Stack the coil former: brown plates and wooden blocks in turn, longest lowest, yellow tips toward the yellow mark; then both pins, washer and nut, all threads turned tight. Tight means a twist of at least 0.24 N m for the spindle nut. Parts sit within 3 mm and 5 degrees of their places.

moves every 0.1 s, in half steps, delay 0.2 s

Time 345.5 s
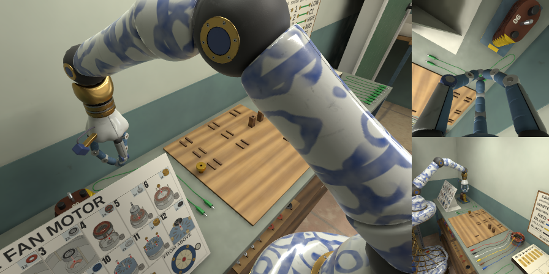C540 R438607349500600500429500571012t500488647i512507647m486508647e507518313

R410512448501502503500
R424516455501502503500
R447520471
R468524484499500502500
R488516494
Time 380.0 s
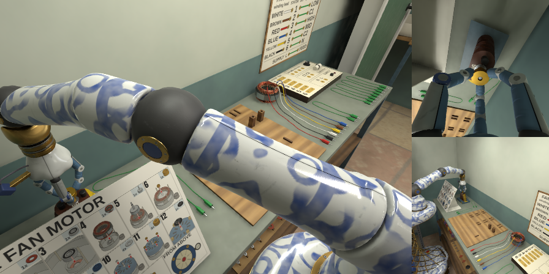C540 R416619337500600500471500596027t500479647i519512646m482511646e491542307

R498498499500602500500
R500498500500602500500
R500498500498602499500
R500498500500602500500i490491495m511491494
R500498500500602500500
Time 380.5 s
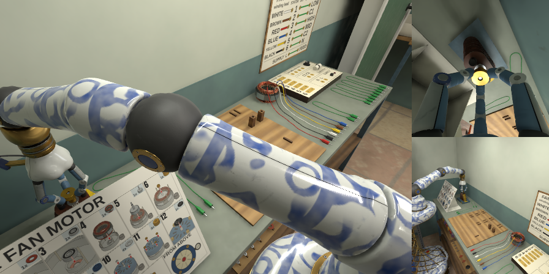C540 R416619337500600499562500578027t500479647i519512646m482511646e490543305

R500498500500602500500
R500498500498600499500
R500498500499592497500
R500498500501582498500
R500498500500562500500
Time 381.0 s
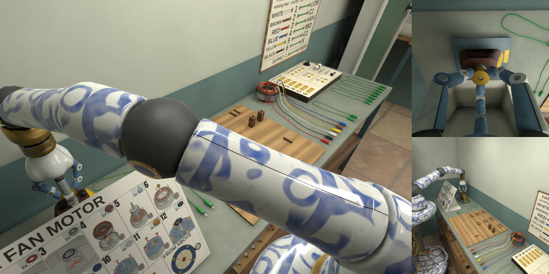C540 R416619337501600499600499499027t500479647i519511646m482511646e489544303

R500498500500540500500m510490494
R500498500500518500500t500509496i491493496m508491496
Rt500508497i493494497m506492497
R500498500500500500500t500510496i491493496m508491496
Rt500508496i493494497m506493496
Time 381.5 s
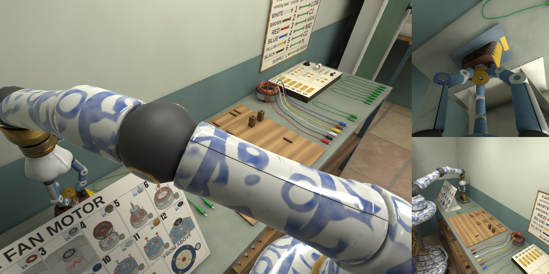C540 R416619337500600499596500473027t500479647i520511646m482511647e489544302

Rt500506497i495495497m504494497
R500498500500496500500t500502499i498498499m501498499
R500498500500490500500t500499500i501500500m499500500
R500498500500474500500t500499500i501501500m499501500
R500498500500454500500t500498500i502500500m499501500
R500500500500428500500t500498500i502501500m498501500
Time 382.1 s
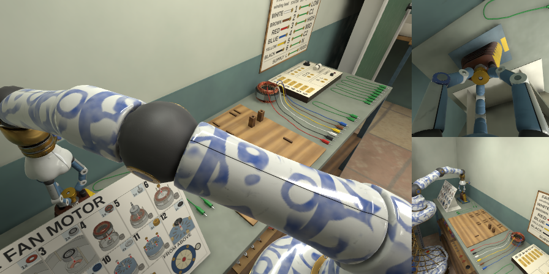C540 R416618337500600499599500488031t500477647i521513647m480511647e489544302

R502500501500408500500t500496500i503501500m497502500
R502500501499400502500i502501500m496502500
R500500500499398502500
R500498500502396501500
R500498500502396501500
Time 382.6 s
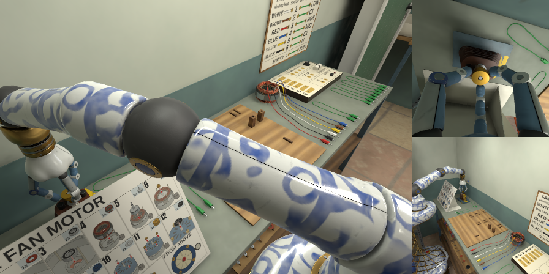C540 R416619337501600499579500561039t500472647i524514647m476514647e489544304

R500500500500398500500
R502500501500398500500
R500500500499396502500
R500498500499396502500
R502500501500398500500
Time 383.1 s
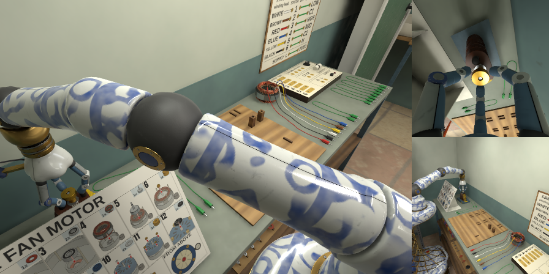C540 R416618337500600500493500600039t500472647i524514647m476514647e490543306

R501500498502398501500
R500500500502398501500
R500500500500398500500
R500500500500396500500
R502500501500396500500
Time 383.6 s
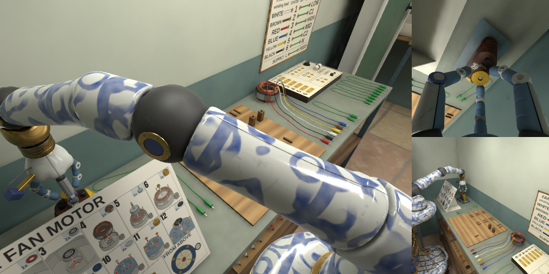C540 R416619337500600500414500550039t500472647i524514647m476514647e491542309

R502498501500398500500
R500500500500398500500
R500500500500398500500
R500500500500398500500
R500500500502398501500
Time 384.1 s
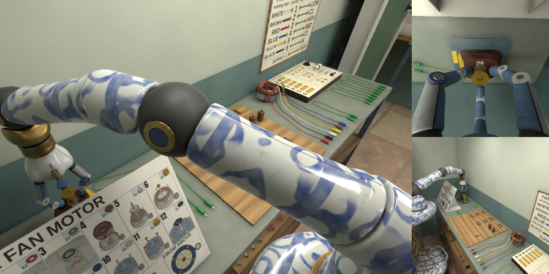C540 R416619337500600500410500457039t500472647i524514647m476514647e492543311

R502500501501396503500
R502498501499396502500
R500500500500398500500
R500500500502398501500
R500498500502398501500
